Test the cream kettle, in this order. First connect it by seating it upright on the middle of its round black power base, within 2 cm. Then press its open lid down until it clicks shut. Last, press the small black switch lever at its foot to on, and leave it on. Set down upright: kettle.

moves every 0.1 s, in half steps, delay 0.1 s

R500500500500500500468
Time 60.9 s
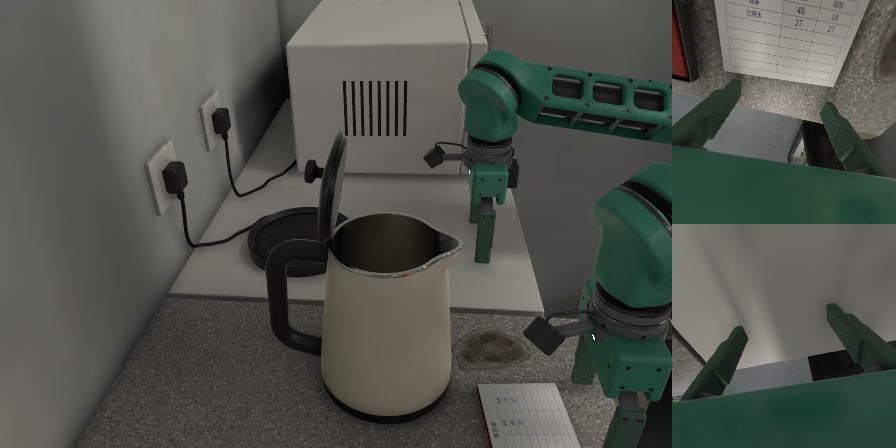C532 R548631440500600500513500599104e641572425 L560630352500600500513500599104e640575303

R496492501501496503500 L500496500
R488480504504488506500 L500488500
R477460507511474512500 L500476500
R465438511518460517500 L500466500
R456418510523448520500 L500458500
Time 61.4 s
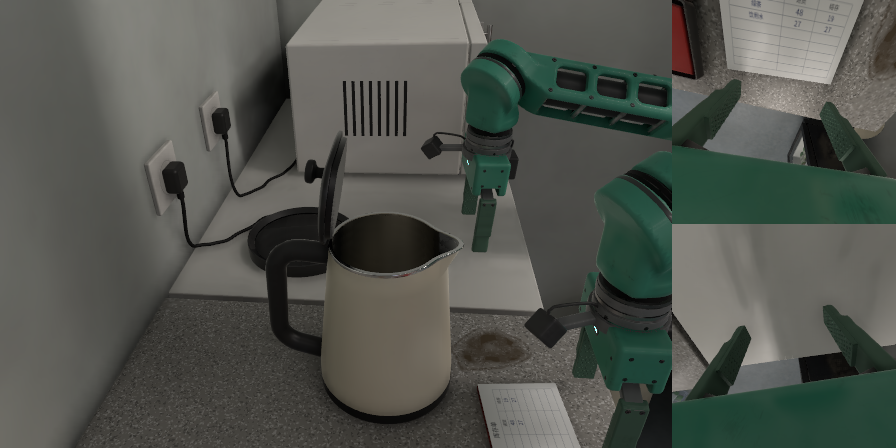C532 R544623441492600506496494600086e642572425 L560626352500600500513500599104e640575303

R454406512526444522500 L498450499
R456398510531442521500 L500444500
R461394510533444520500 L500446500
R466390507536446519500 L500450500
R468384506538448517500 L500454500
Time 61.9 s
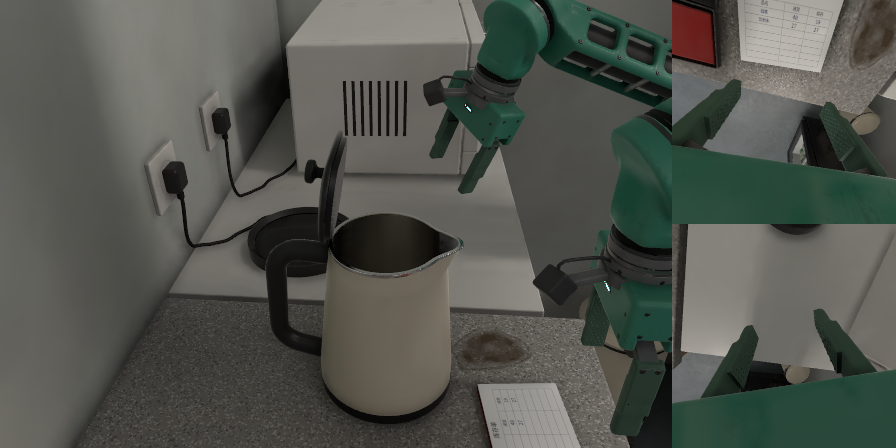C532 R533597444467592522453464581072e643570424 L559613352500600500513500599104e638573304

R475382504539450515500 L500462500
R480382504539452515500 L500470500
R487404502534462512500 L500480500
R494430500525474508500 L500488500
R496462499515486505500 L500494500
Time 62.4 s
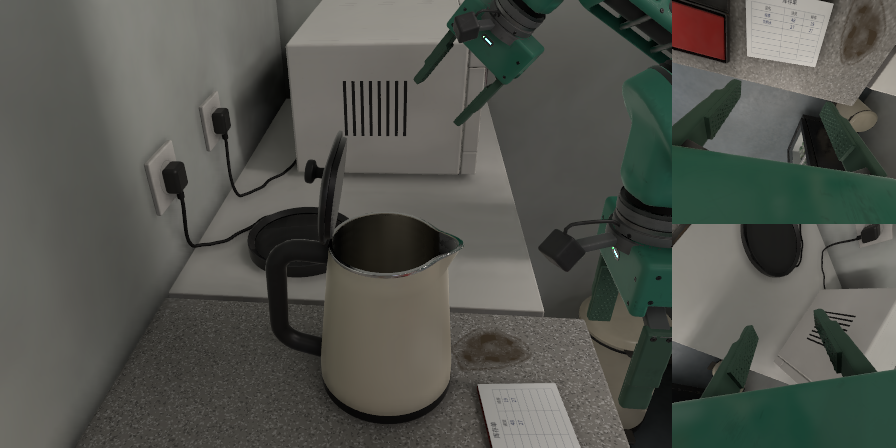C532 R528571444447578532435438544072e644568424 L560606352500600500513500599104e637572305

R499484502
hold
hold
hold
B502501506
B507503521
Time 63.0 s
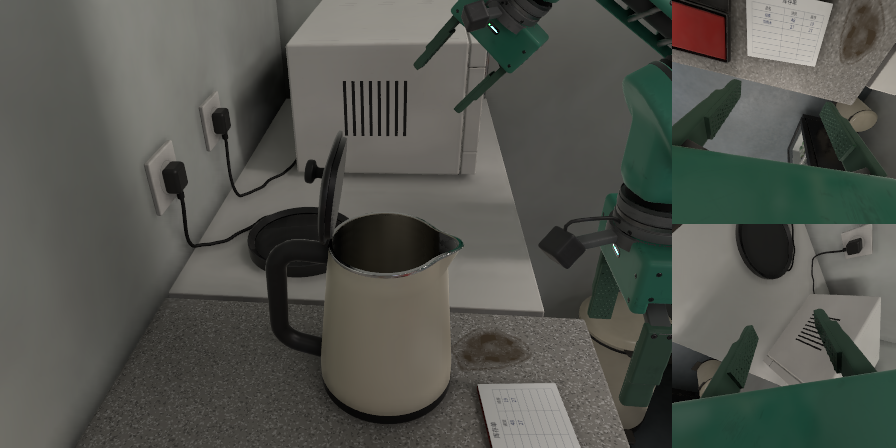C532 R528569444445577533435436541072e644568424 L560605352500600500513500599104e637571305

B512506538
B516508550
B516508550
B513506541
B507503523
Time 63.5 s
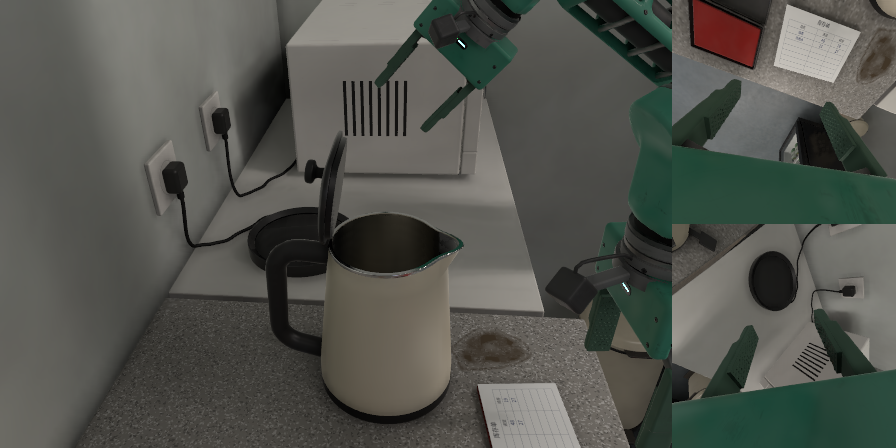C532 R512569426441577525430436532072e630568422 L555605338500600500499500600104e638571303

hold
hold
hold
hold
hold
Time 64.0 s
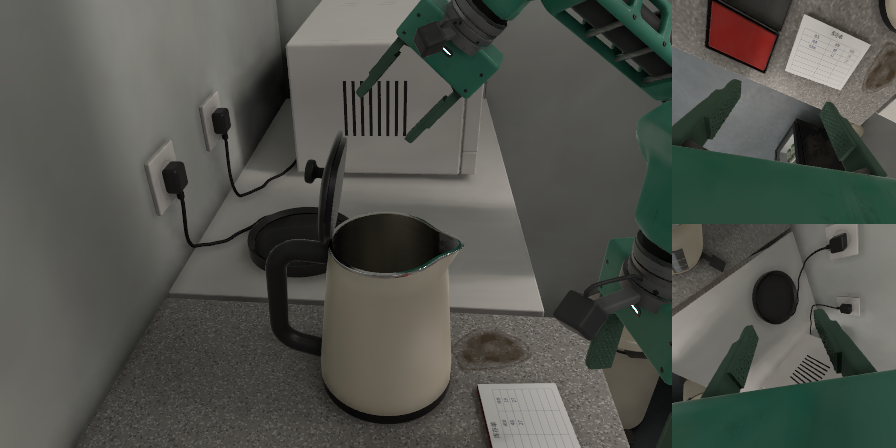C532 R508569420440577523429436529072e626568421 L555605334500600500495500600104e639571302

R496506501506494500500
R491512501516488501500
R484520503530478504500
R480524504540470507500
R473526504548462508500
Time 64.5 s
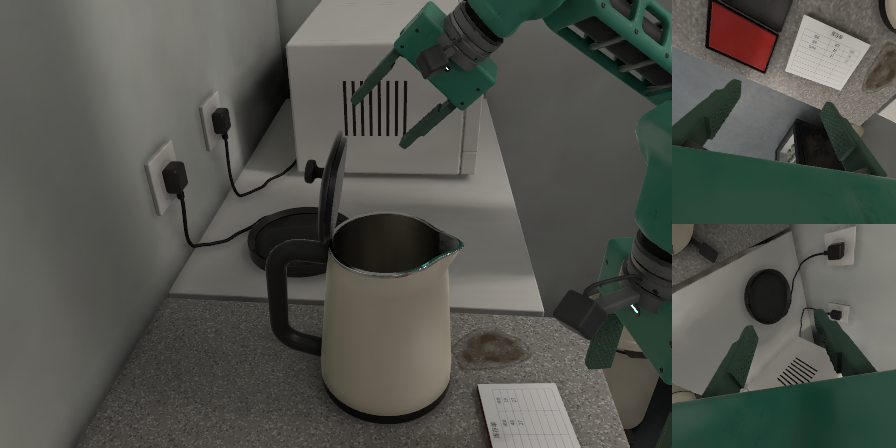C532 R505572421436572527428432511072e628568421 L555605334500600500495500600104e639571302

R470526502552460509500
R468522502554460510500
R468520500554462510500
R469516498555462512500
R470514496555462512500
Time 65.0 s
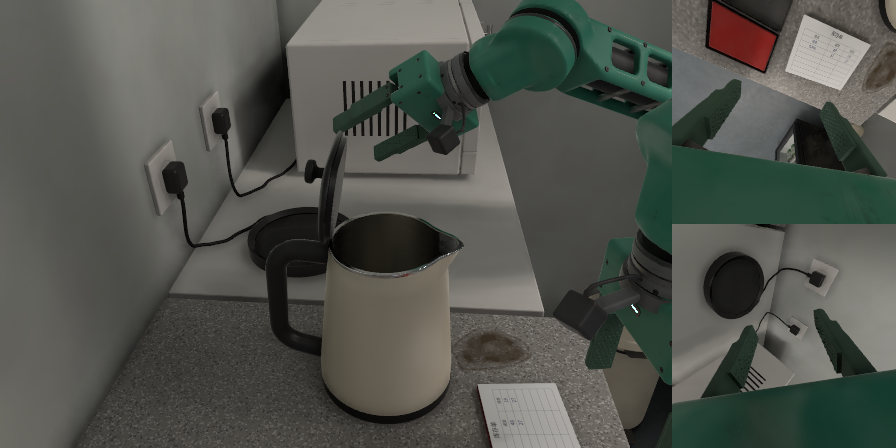C532 R497578421421553531439435456072e635571423 L555605334500600500495500600104e639571302

R472512495555462512500
R473512493555464512500
R473512491557466513500
R474510489557466513500
R475510487557466513500
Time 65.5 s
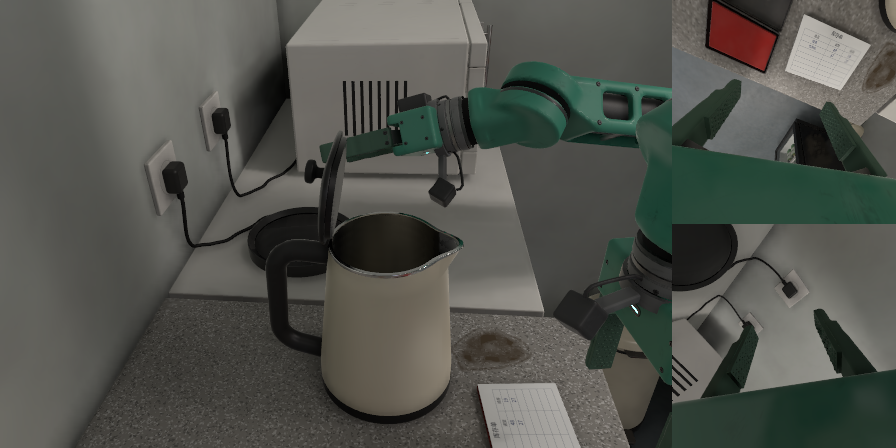C532 R490581419407529524466463413072e641572424 L555605334500600500495500600104e639571302

R477508486556468515500
R480510485558468516500
R482510485558468516500
R484510486558470516500
R484510484557470517500
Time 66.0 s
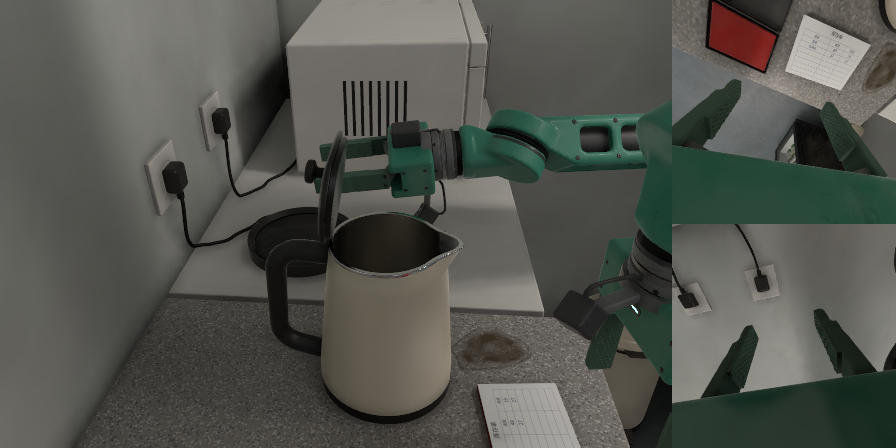C532 R484584415400507503498515401072e641573423 L555605334500600500495500600104e639571302

R486512480557472517500
R487514481559472518500
R487512481557472519500
R487516481557472519500
R489516482557472519500
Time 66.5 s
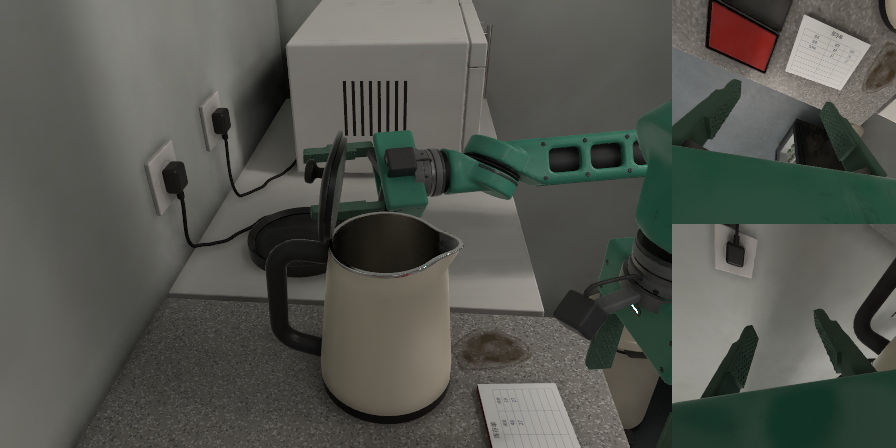C532 R481587410402495479513563424072e636574421 L555605334500600500495500600104e639571302

R489516482558472522500
R491516482558472522500
R491516482555472523500
R493516483555472523500
R495518484555470523500
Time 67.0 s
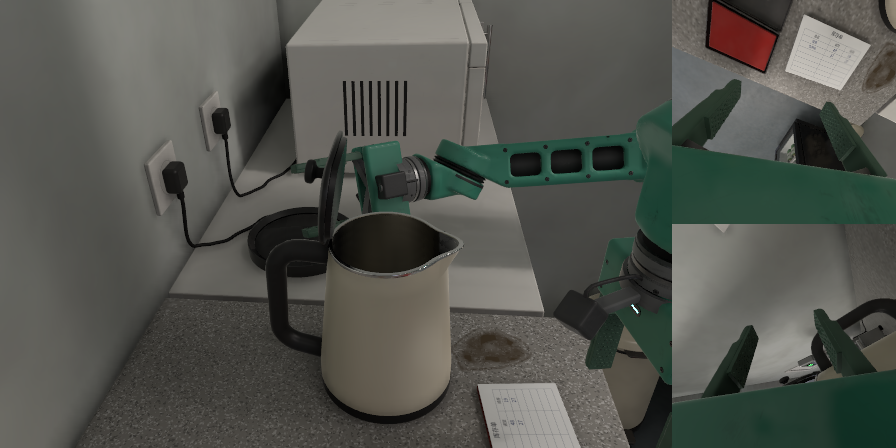C532 R479591406412494453511594468072e626576422 L555605334500600500495500600104e639571302

R495516484555468525500
R495516484553468524500
R497516484552468526500
R499514485552466526500
R501514485550464526500
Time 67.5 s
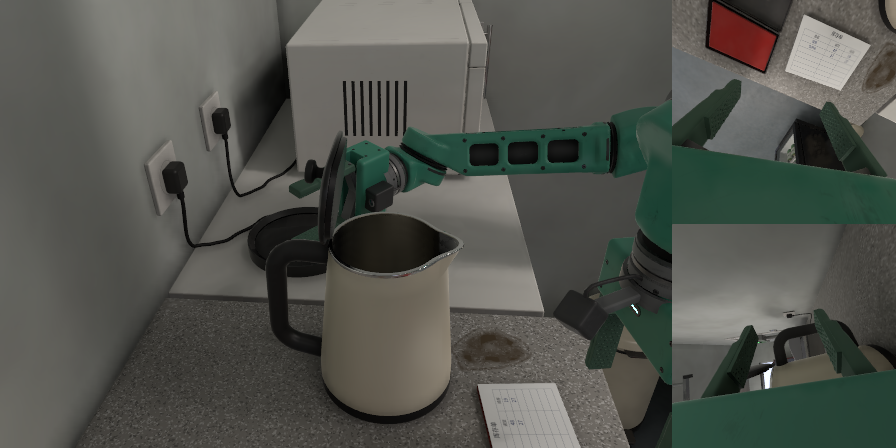C532 R478596402430504429489598516072e613574425 L555605334500600500495500600104e639571302

R500512487548464527500
R503512486548462527500
R503508486545460528500
R502504488545458528500
R504504489543458527500
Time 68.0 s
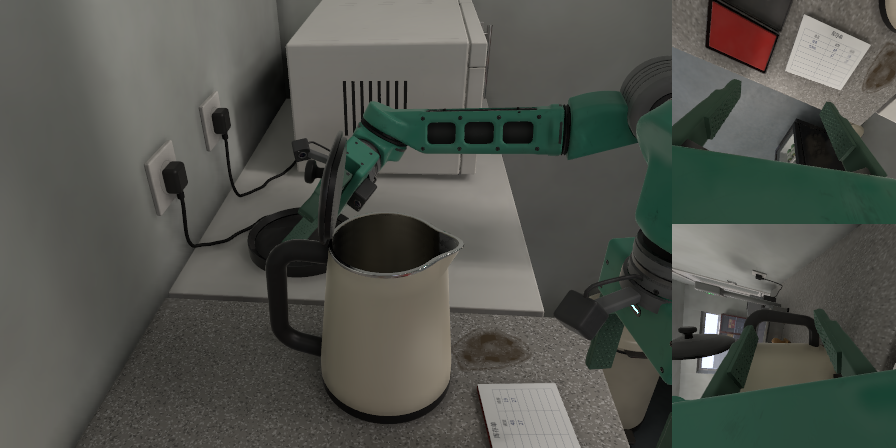C532 R478598399451519415459581542072e601571429 L555605334500600500495500600104e639571302

R505500487543456527500
R505498485542456527500
R503492486538456526500
R505492487534458524500
R503492491525468519500
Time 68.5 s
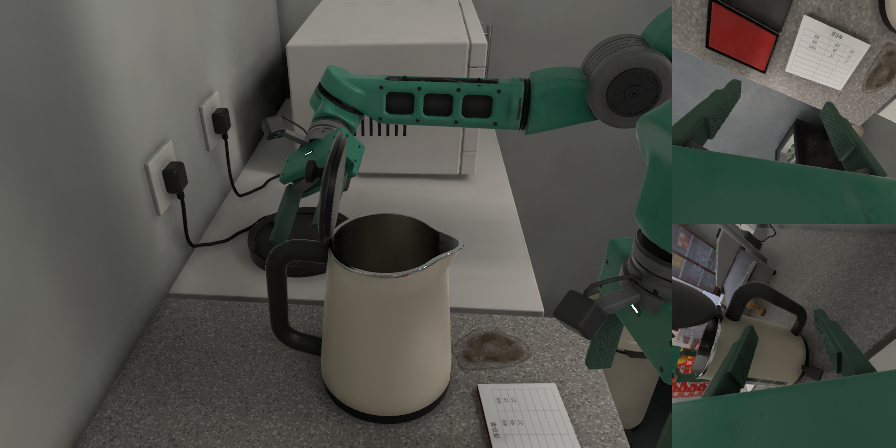C532 R479597395477542412425550543072e587564431 L555605334500600500495500600104e639571302

R503494492517478512500
R501498496509488505500
hold
hold
hold
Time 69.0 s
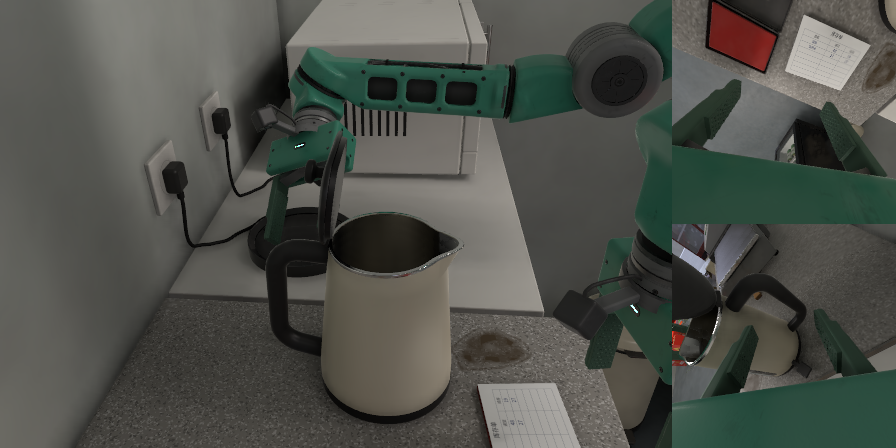C532 R480596394486550415416540537072e581560431 L555605334500600500495500600104e639571302

R493506496
R487514487
R482526471499502496500
R481534457499504491500
R483540445498506489500
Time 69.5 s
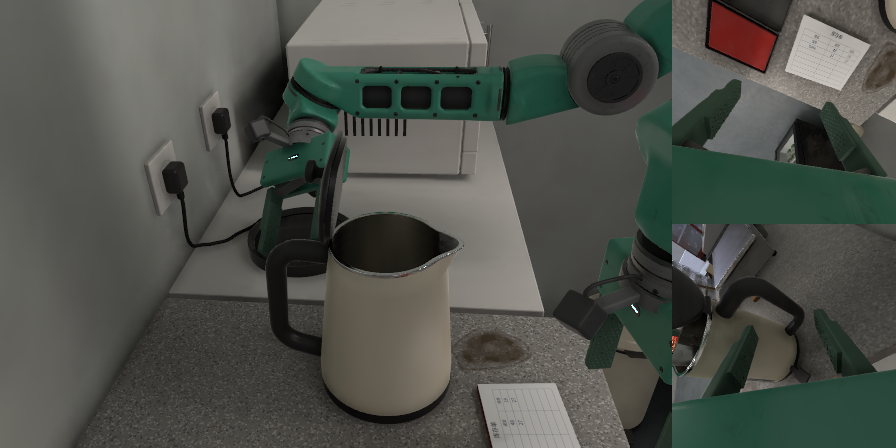C532 R477601389487550414418543538072e578558429 L555605334500600500495500600104e639571302

R486536440498508489500
R492534442499510485500
R492530449499512483500
R491526457498512482500
R494524462497512484500
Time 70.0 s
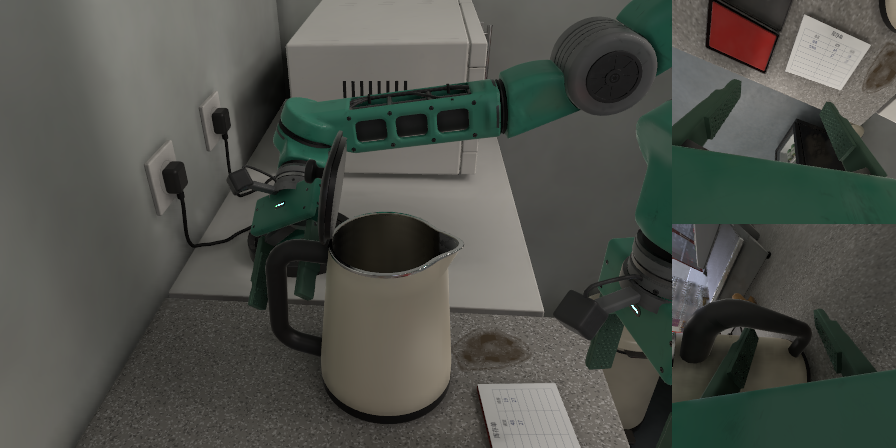C532 R474609376486550415426553543072e575556425 L555605334500600500495500600104e639571302

R495516471496508486500
R496510482499506491500
R496504492
hold
hold
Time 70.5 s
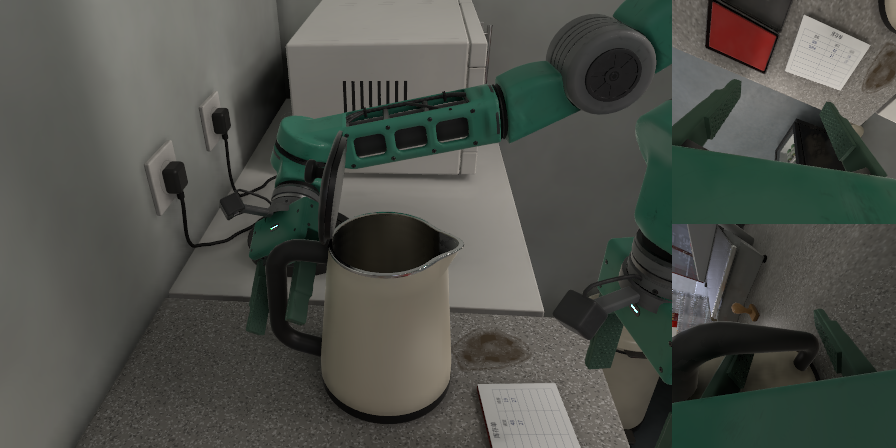C532 R473612371486550415434559546072e573555423 L555605334500600500495500600104e639571302

R500500500500500500481
hold
hold
hold
hold
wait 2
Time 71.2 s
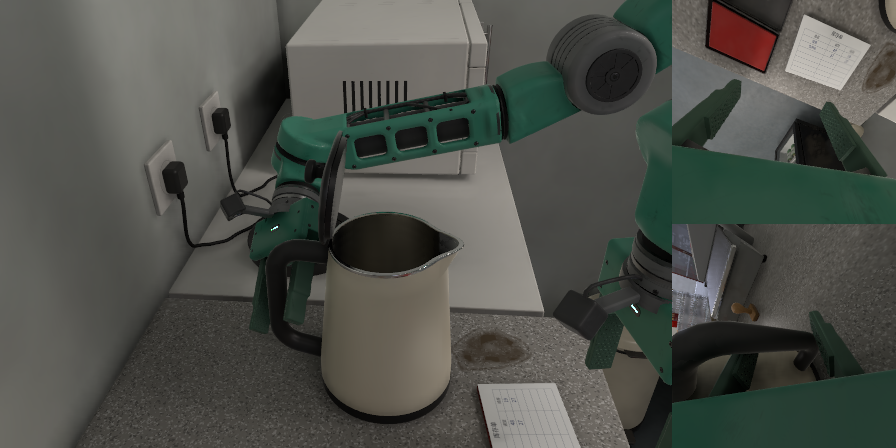C532 R473612371486550415434559546057e573555423 L555605334500600500495500600104e639571302

hold
hold
R502496501499500497495
R502490501
R501478503
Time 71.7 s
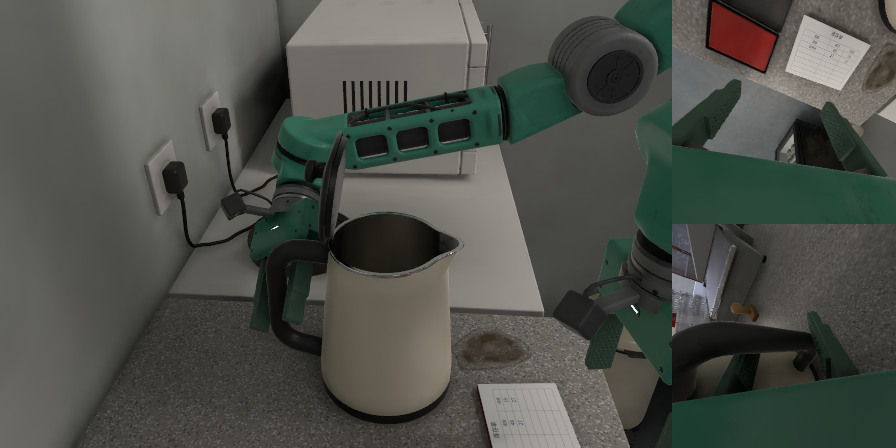C532 R473612371485550415433558546056e574556423 L555605334500600500495500600104e639571302

R501462504
R499444508498502495500
R498432512496504492500
R501424517497504490500
R502430518498504493500
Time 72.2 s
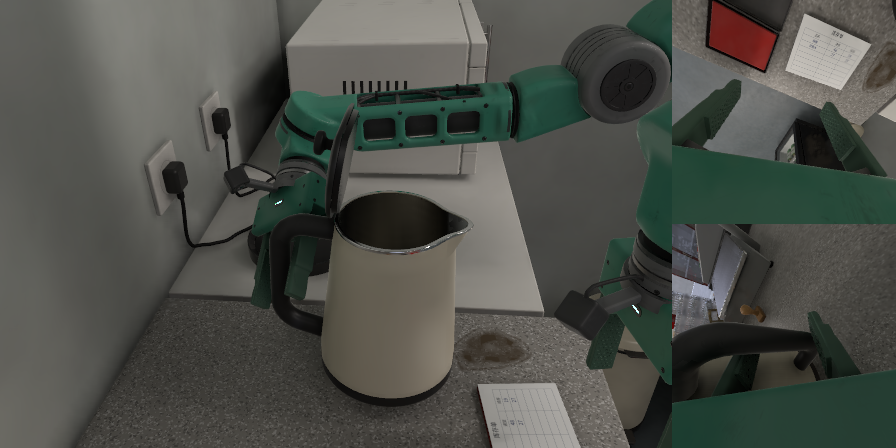C532 R474603372483550415433557547057e578558423 L555605334500600500495500600104e639571302

R499444515498504493500
R499464508
R499478504
hold
hold
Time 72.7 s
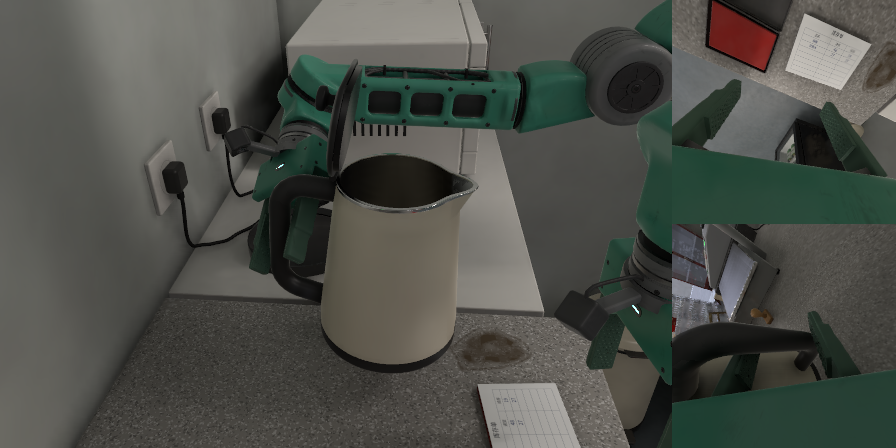C532 R475594375481550416433556549058e581559424 L555605334500600500495500600104e639571302

R500494500496502488500
R500492500496502486500
R499494502497500484500
hold
hold
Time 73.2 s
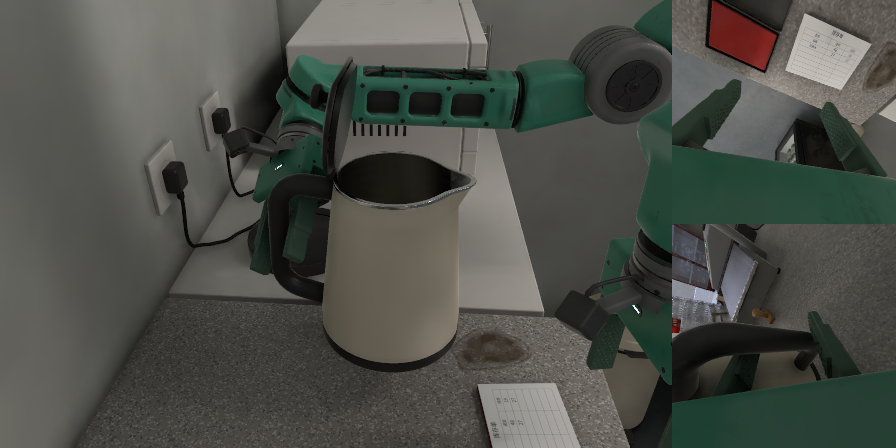C532 R475594375482550415435559548058e580559424 L555605334500600500495500600104e639571302

hold
R497494514498506489500
R493492533498512489500
R488490561498522489500
R484490583495528490500
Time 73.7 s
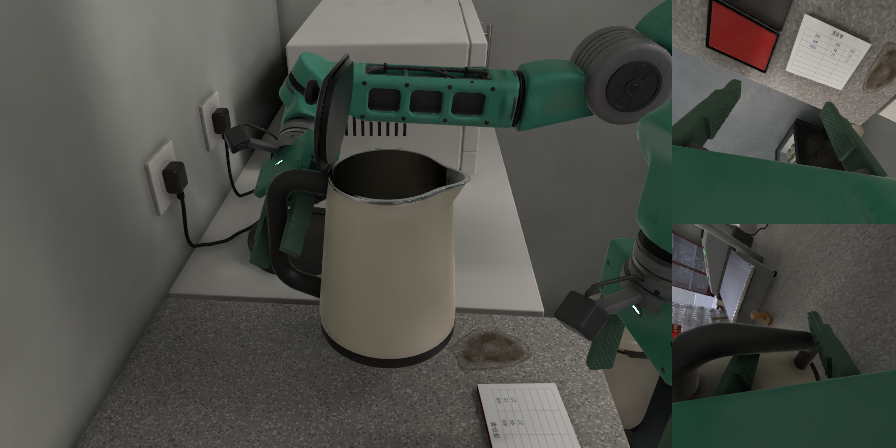C532 R473593381476550417440559553058e583560425 L555605334500600500495500600104e639571302

R482492597495534490500
R482494602497536490500
R486494597496536492500
R487492595494536492500
R489494595494538492500
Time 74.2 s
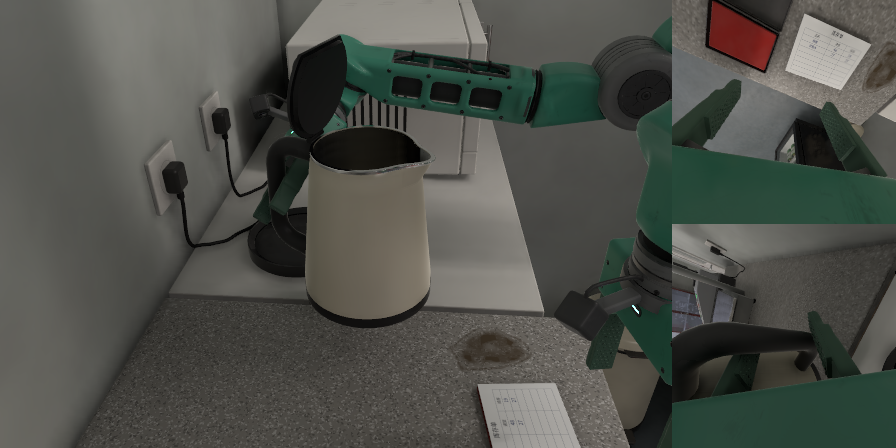C532 R469593406452550428459560569058e592565430 L555605334500600500495500600104e639571302

R491492594494538492500
R494494591494536494500
R497494590492536493500
R497492590492536493500
R500490587491536495500
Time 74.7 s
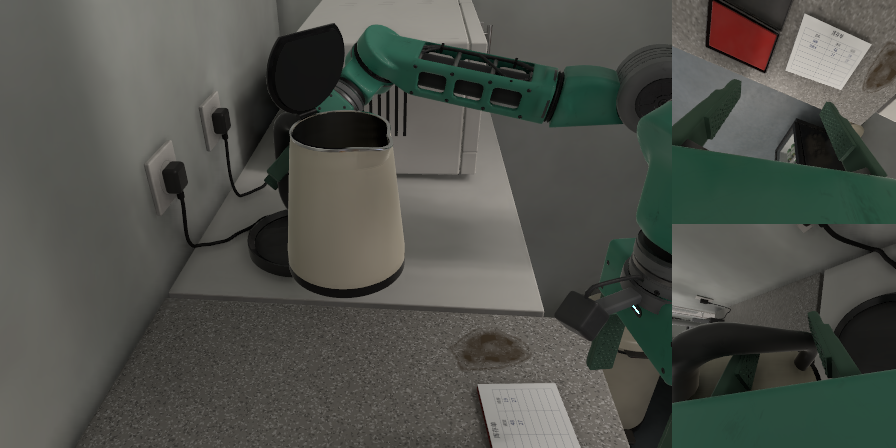C532 R468593429432550447484560578058e600568432 L555605334500600500495500600104e639571302

R501492585493538496500
R503494584493538496500
R504492582491536497500
R506490580491536497500
R508490577491536497500
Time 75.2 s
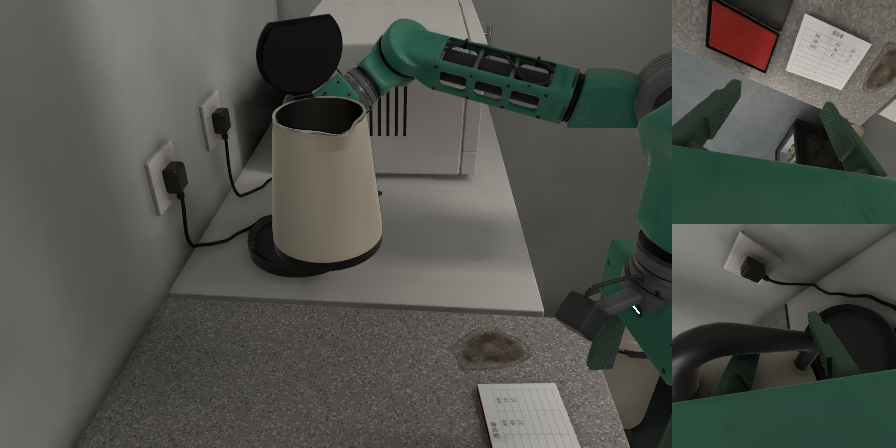C532 R468593449419550470507560580058e606570432 L555605334500600500495500600104e639571302

R509490573490536499500
R510492571490538499500
R510492571492538499500
R510492565491536501500
R511492561489534501500
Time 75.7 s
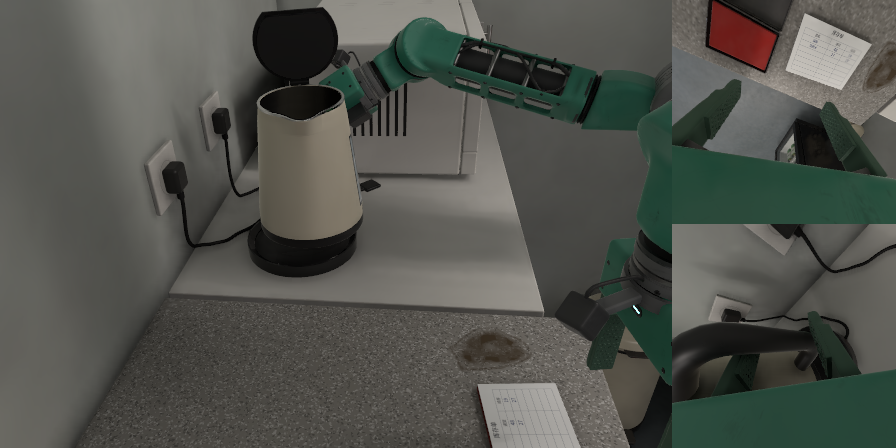C532 R471594468414551498533559574058e611571430 L555605334500600500495500600104e639571302

R509502547489528501500
R504514533491520501500
R501532515490510503500
R499538504490504503500
R498534499
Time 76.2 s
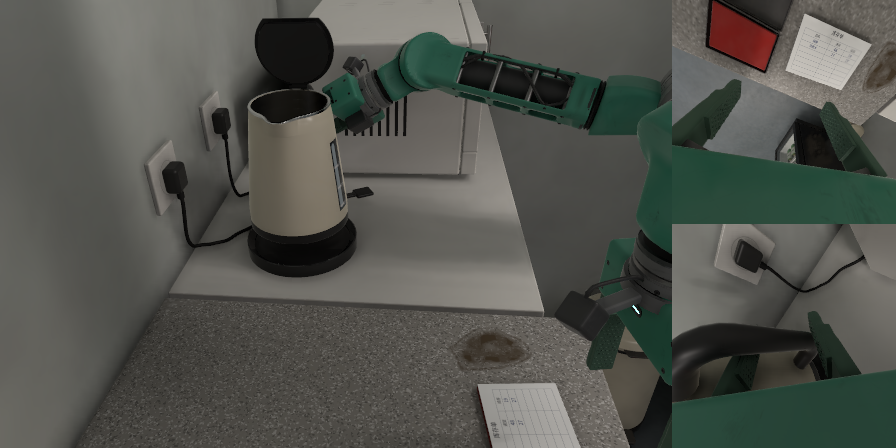C532 R473600477415551513545560566058e613572429 L555605334500600500495500600104e639571302

R496526499
R496518499
R498514499
R500508500
R498506499494500511517
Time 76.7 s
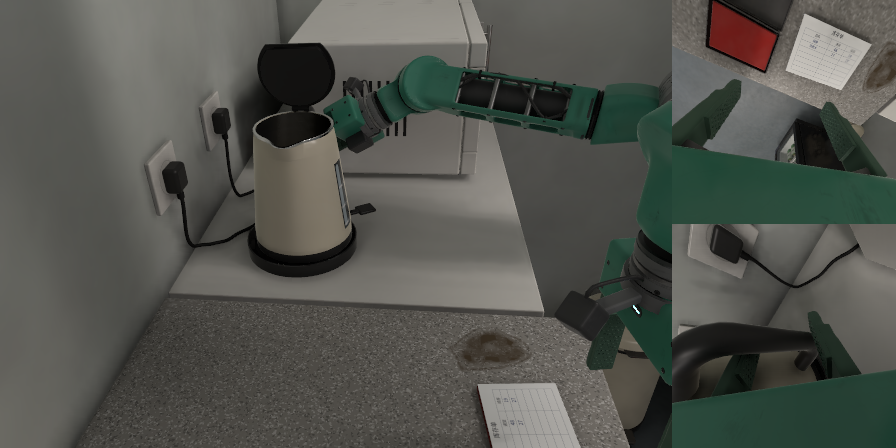C532 R473608477415551513545560566058e613572429 L555605334500600500495500600104e639571302

R496502499
R501504498492500506500
hold
hold
hold
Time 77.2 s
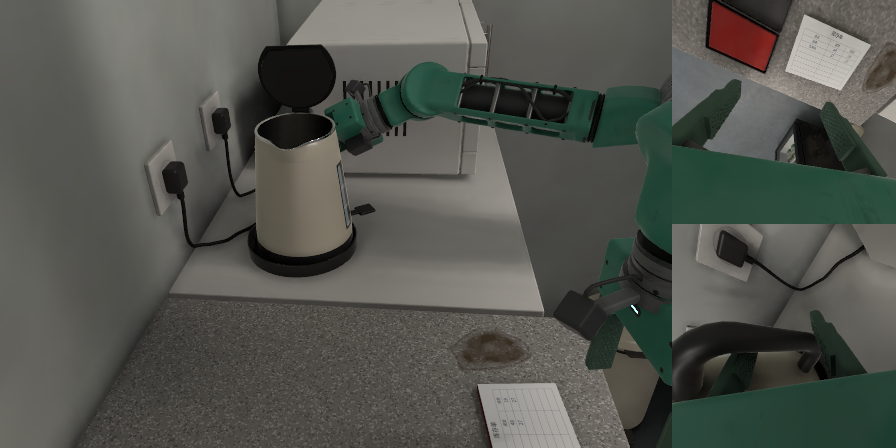C532 R472607478412546512542563565071e613573429 L555605334500600500495500600104e639571302

hold
hold
hold
hold
hold
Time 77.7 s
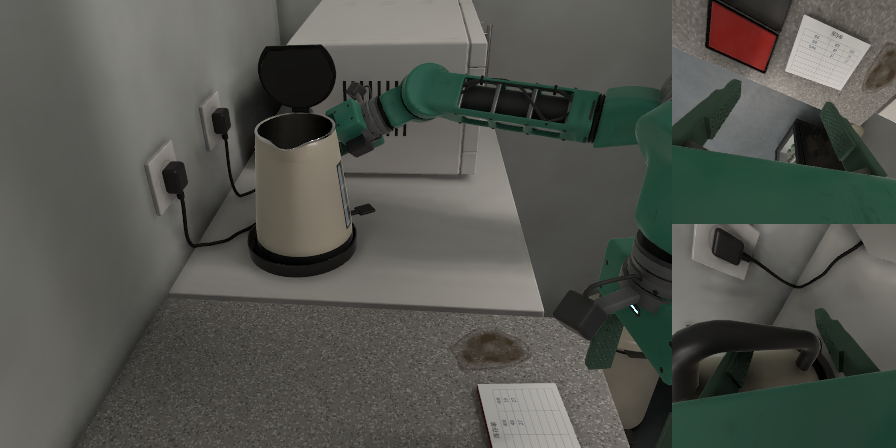C532 R473608477412546512542564564075e614573429 L555605334500600500495500600104e639571302

R514494496503496497500
R532488494511492493500
R553478493518486489500
R565470488522482486460
R556456490524480485460
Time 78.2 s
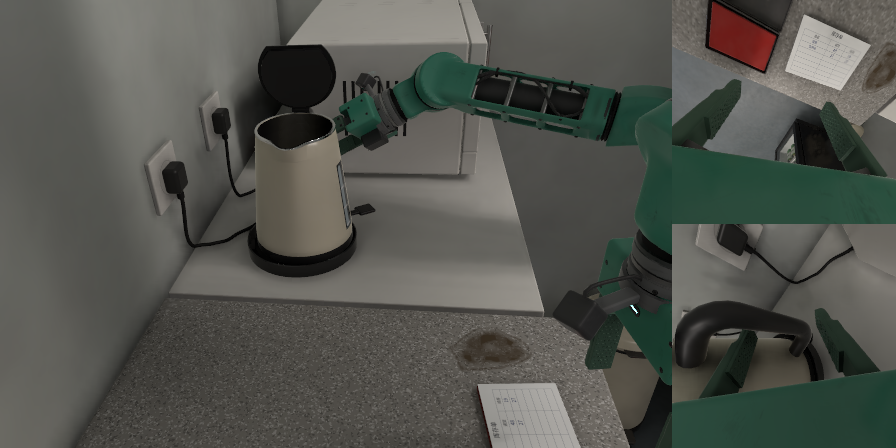C532 R481605476414550510541556573075e618573427 L555605334500600500495500600104e639571302

R539450490527478484460
R523440489527476484500
R517436489527478484460
R512436489527478484460
R510436491527478484460
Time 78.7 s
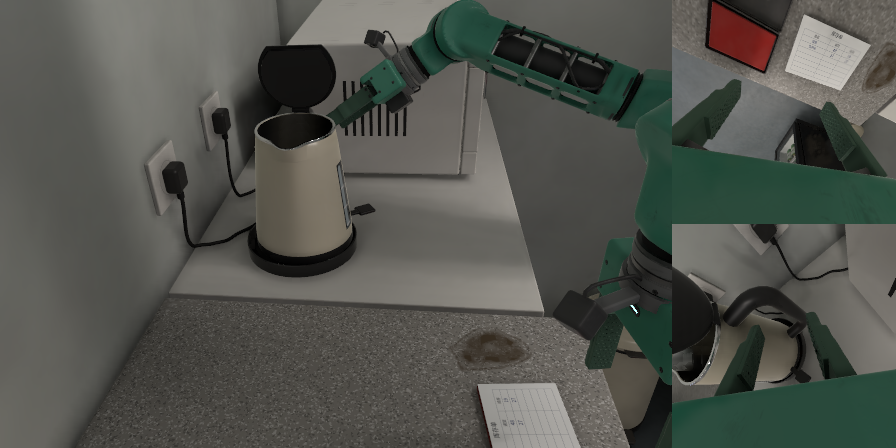C532 R489591473420559507531532590049e622572425 L555605334500600500495500600104e639571302

R500428487525478483460
R490424480524478485465
R476420471524480485500
R468424464522482486500
R467438455517486489500
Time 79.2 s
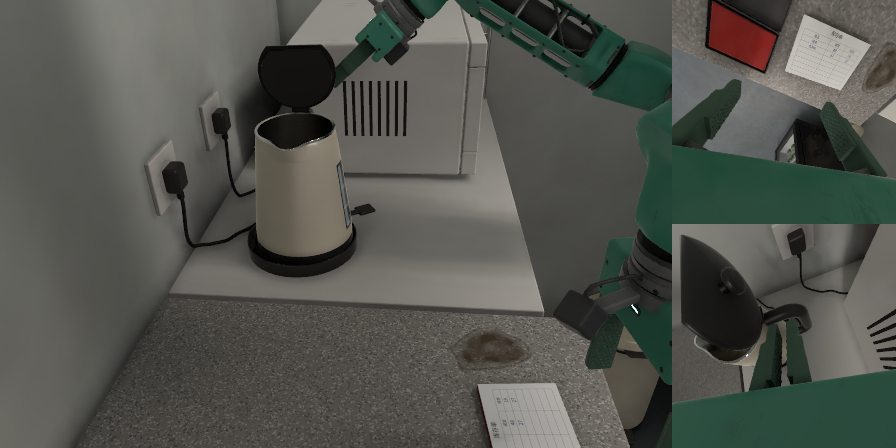C532 R487572468427568507516507598004e614568429 L555605334500600500495500600104e639571302

R474462447511490493500e466490499
R483492437e487502489
R487510432e503506484
R491528434e515508482
R493538439e517512482
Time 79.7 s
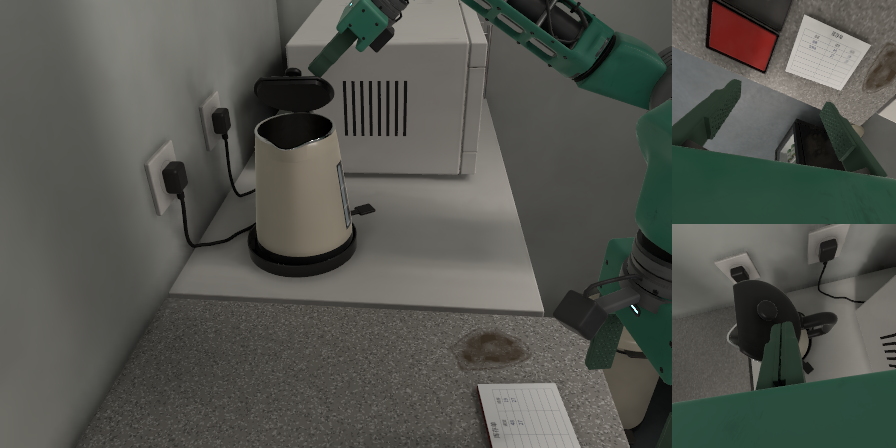C532 R481568452430571507510500599000e608567427 L555605334500600500495500600104e639572302

R495548447
R495552458
R496546473
R499536485
R500524494
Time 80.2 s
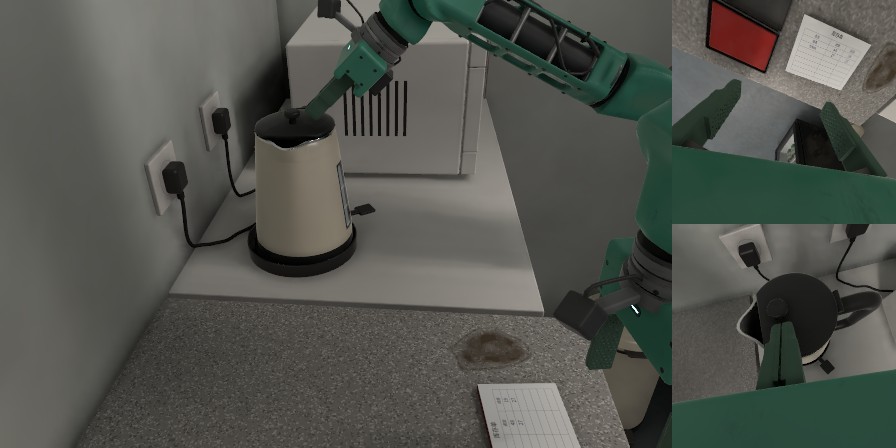C532 R480579443430571507510500599000e611569424 L555605334500600500495500600104e639572302

R501514498
R501512498
hold
hold
R511502499
R522492503
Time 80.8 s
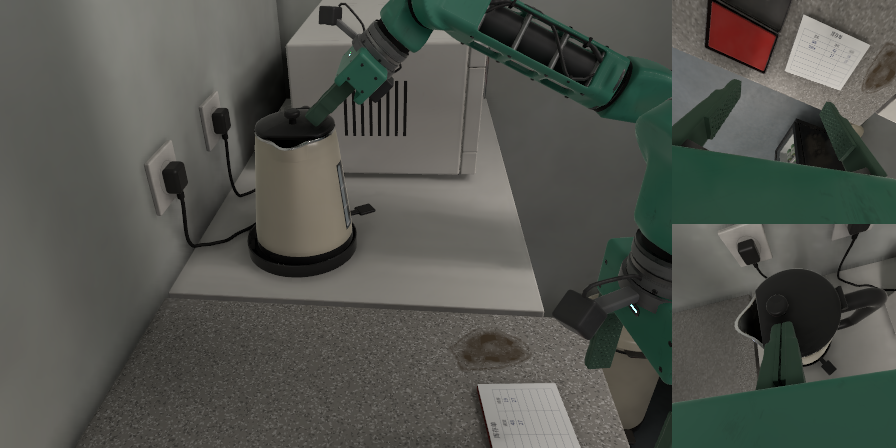C532 R481580442429570507510500599000e613570424 L555605334500600500495500600104e639572302

R547488512
R563488519
R573512529
R569534534
R555556544
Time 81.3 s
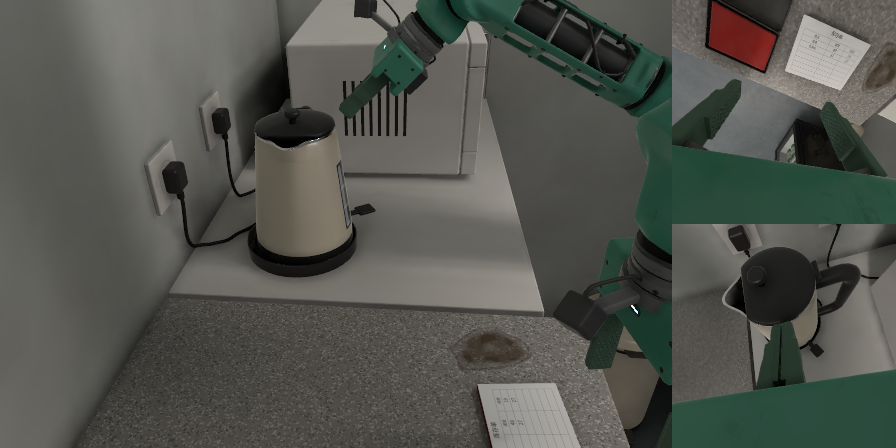C532 R494580447429570507510500599000e623571423 L555605334500600500495500600104e639572302

R536570548
R517584542
R505594529
R494598517
R488598511
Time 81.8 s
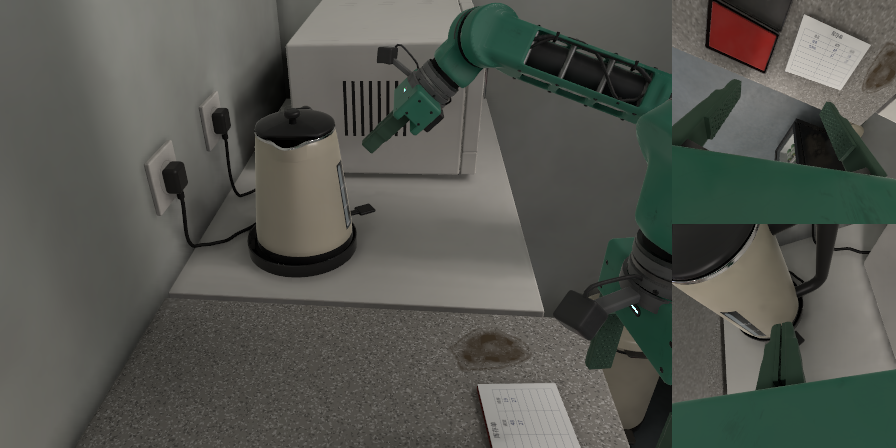C532 R501600456430571507510500599000e632573420 L555605334500600500495500600104e639572302

R487592506
R490582505
R495566502
R497550501
R500536500
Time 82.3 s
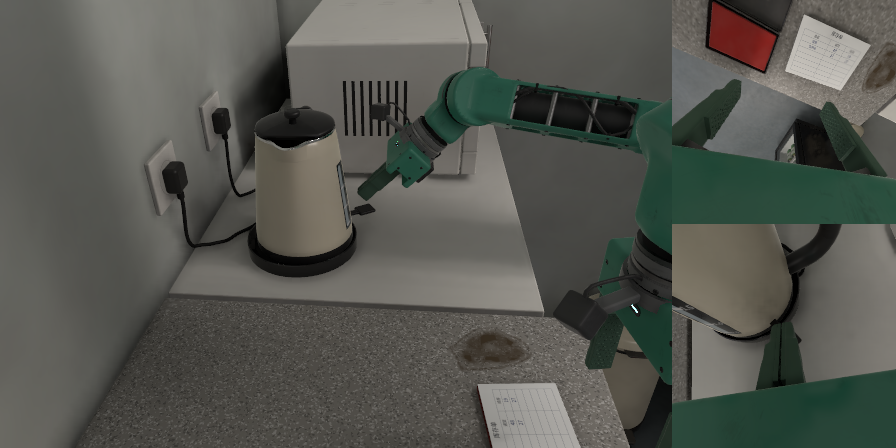C532 R498621458429571507510500599000e632575421 L555605334500600500495500600104e639572302

R500528500
R500520500
R500516500
R500508500
hold
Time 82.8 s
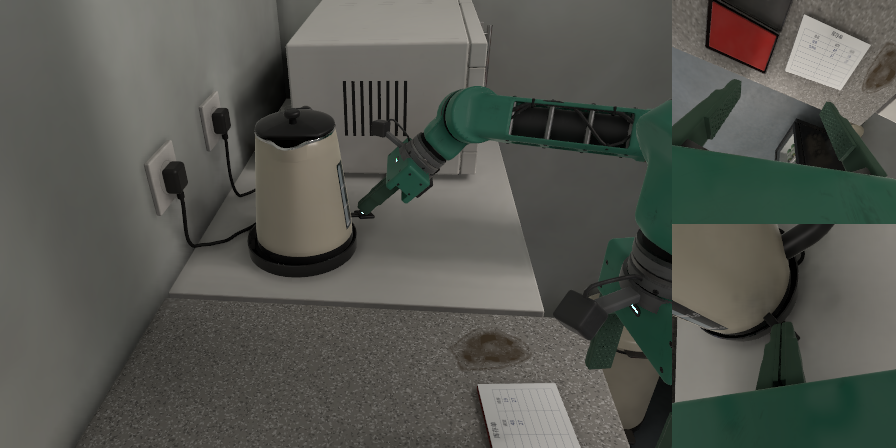C532 R498627458429570507510500599000e631576421 L555605334500600500495500600104e639572302

hold
R502494501
R504484499500500500540
R513466498500500500540
R527450496500500500540
R539436496500500500540
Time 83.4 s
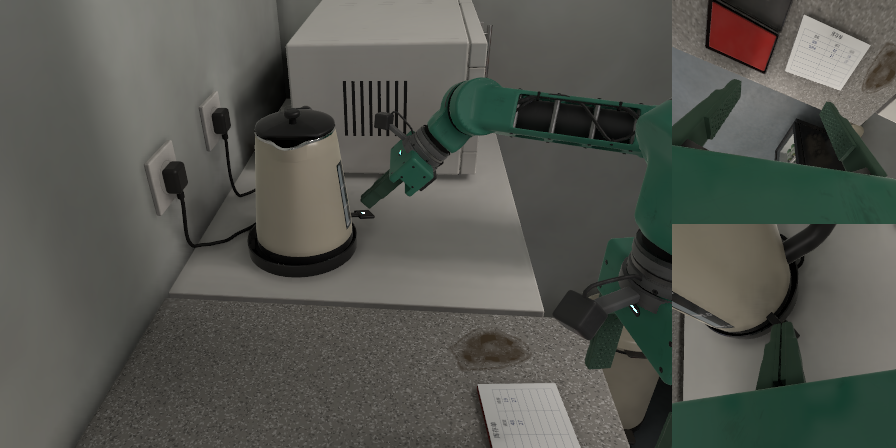C532 R500622458429570507510500599000e633575420 L555605334500600500495500600104e639572302

R551430494500500500540
R555430493500500500540
R555434493500500500540
R541450497500500500538
R527468496
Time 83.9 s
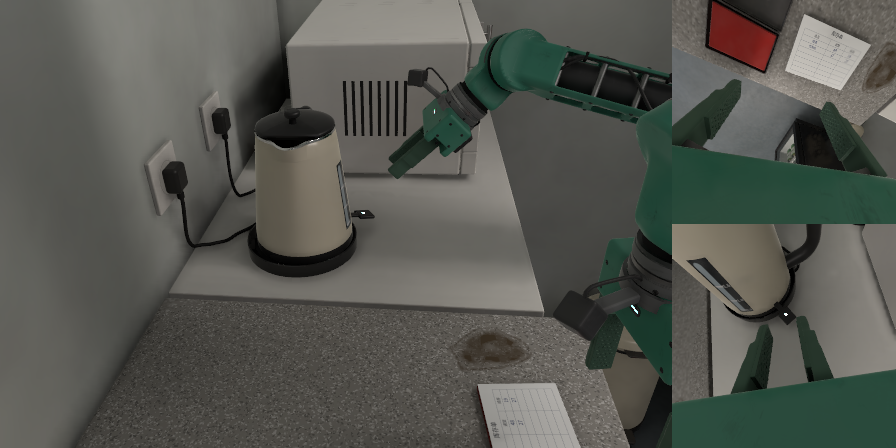C532 R513605456429570507511500599036e644572416 L555605334500600500495500600104e639572302

R513484498
hold
hold
hold
hold
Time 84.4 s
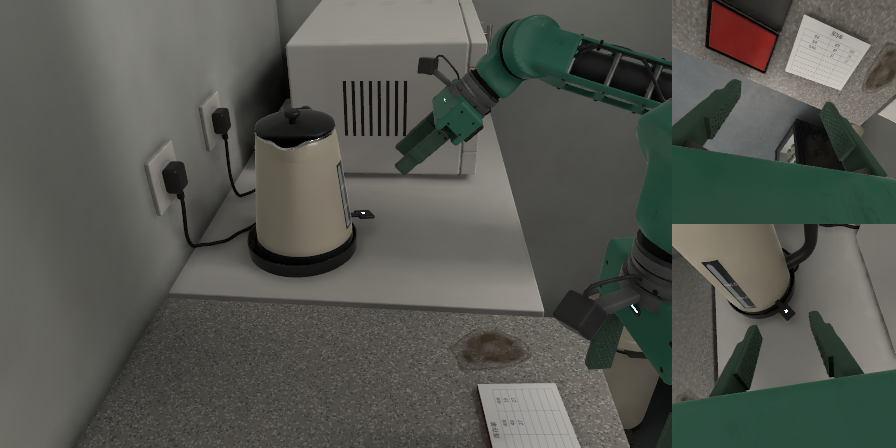C532 R516602456429570507510500599060e646571414 L555605334500600500495500600104e639572302

hold
hold
hold
hold
hold
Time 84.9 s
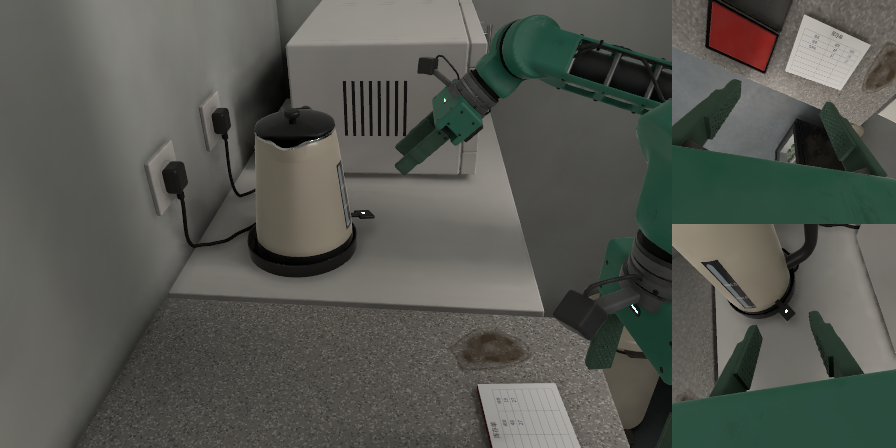C532 R516602456429570507510500599060e646571414 L555605334500600500495500600104e639572302

done
